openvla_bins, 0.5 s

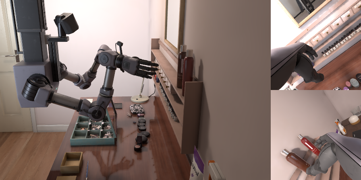R 79 -119 1259, 95 9 29, 25 31 -92, 79, tips 15 0 124, 25 94 126, 5 94 125, -15 94 122, -38 92 108. L -57 -160 1997, 42 86 29, -91 39 15, 60, tips 15 -9 124, 24 -84 125, 5 -84 125, -11 -40 66, -27 -38 59. Base. Camera 882, 0 -95 -32

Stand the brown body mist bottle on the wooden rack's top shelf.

done
